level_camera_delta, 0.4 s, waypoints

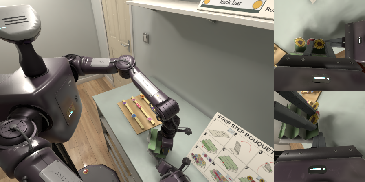R 99 739 412, -21 51 84, 77 61 -17, 0. L 121 689 440, -1 100 -2, -20 -2 -98, 37. Base. Camera 787, -2 59 81, 100 4 0

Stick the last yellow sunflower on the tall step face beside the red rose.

R500500500500500500499 L496501485500500499497 B500500500
